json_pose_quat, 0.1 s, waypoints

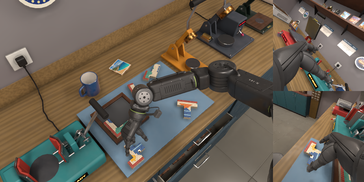R 506 -115 922, -36 19 -91, 47 88 0, 55, tips 12 -7 104, 12 86 105, 6 36 62, -8 33 54, -18 32 50. L 456 241 1162, 60 -80 -3, -80 -59 -8, 81, tips 13 10 103, 18 -89 104, 3 -89 105, -11 -90 102, -24 -88 86. Base. Camera 375 203 1700, 23 -57 -79, -93 -37 -1
{"right": {"position": [0.506, -0.115, 0.922], "rotation": [0.202, -0.238, -0.949, -0.050], "gripper": 0.055, "thumb": [0.012, -0.007, 0.104], "index": [0.012, 0.086, 0.105], "middle": [0.006, 0.036, 0.062], "ring": [-0.008, 0.033, 0.054], "little": [-0.018, 0.032, 0.050]}, "left": {"position": [0.456, 0.241, 1.162], "rotation": [0.289, 0.628, -0.347, 0.633], "gripper": 0.081, "thumb": [0.013, 0.010, 0.103], "index": [0.018, -0.089, 0.104], "middle": [0.003, -0.089, 0.105], "ring": [-0.011, -0.090, 0.102], "little": [-0.024, -0.088, 0.086]}, "base": [0.000, 0.000, 0.000]}

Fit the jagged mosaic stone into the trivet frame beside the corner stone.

{"right": {"position": [0.503, -0.113, 0.918], "rotation": [0.208, -0.237, -0.948, -0.050], "gripper": 0.056, "thumb": [0.012, -0.007, 0.105]}, "left": {"position": [0.457, 0.241, 1.161]}}
